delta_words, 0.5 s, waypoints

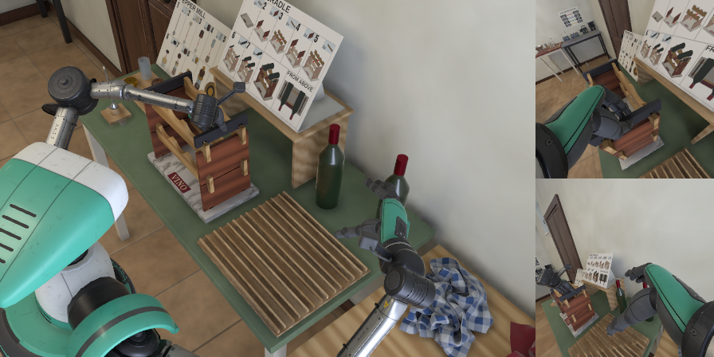R 165 773 683, -52 53 67, 54 -40 74, 96, tips 15 -12 123, 21 106 124, 4 106 125, -13 107 122, -28 104 102. L -130 936 1133, 31 92 26, 50 8 -86, 7, tips 16 -35 124, 21 -58 126, 4 -56 125, -13 -53 122, -27 -54 110. Base. Camera 2087, 0 71 70, 100 0 0

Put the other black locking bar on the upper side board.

R right 0 tipaway 0t500500500 L right 1 down 9 near 1 close 7t499483494i499510496m500503498r500503499l500500500 B500500500
